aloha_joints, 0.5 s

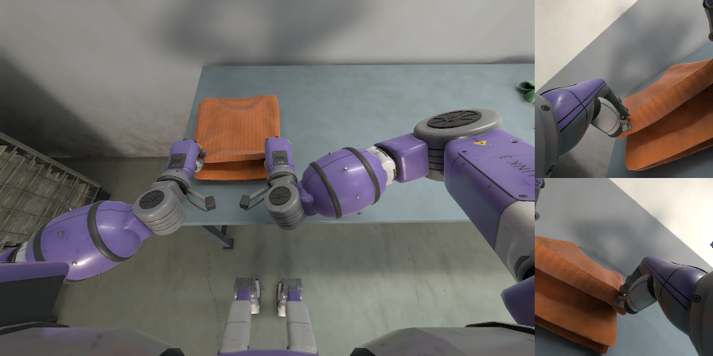R joints 90 25 -116 124 -16 -102 110, 446 -13 895, 56 2 -83, 82 3 56, 0, tips 20 34 124, 21 51 126, 3 48 126, -13 47 122. L joints 29 58 -51 134 -34 -65 85, 439 191 895, 57 3 -82, -82 -3 -57, 1, tips 14 -33 124, 21 -50 126, 4 -50 127, -13 -46 121. Torso joints 454. Base. Head 0 62. Camera 140 0 1321, 47 0 -88, 0 -100 0
[0.510, 1.004, -0.897, 2.332, -0.594, -1.136, 1.481, 0.01, 0.014, -0.033, 0.124, 0.021, -0.050, 0.126, 0.004, -0.050, 0.127, -0.013, -0.046, 0.121, 1.564, 0.431, -2.032, 2.162, -0.285, -1.772, 1.925, 0.00, 0.020, 0.034, 0.124, 0.021, 0.051, 0.126, 0.003, 0.048, 0.126, -0.013, 0.047, 0.122, 0.454, 0.000, 0.000, 0.000, -0.001, 1.083]

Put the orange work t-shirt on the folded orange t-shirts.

[0.384, 0.975, -0.926, 2.249, -0.927, -1.097, 1.669, 0.00, 0.021, -0.077, 0.100, 0.018, -0.022, 0.110, 0.006, -0.034, 0.118, -0.011, -0.041, 0.118, 1.437, 0.405, -2.094, 2.085, -0.533, -1.836, 1.944, 0.00, 0.022, 0.077, 0.100, 0.017, 0.023, 0.110, 0.006, 0.034, 0.117, -0.013, 0.047, 0.121, 0.454, 0.000, 0.000, 0.000, 0.000, 1.082]
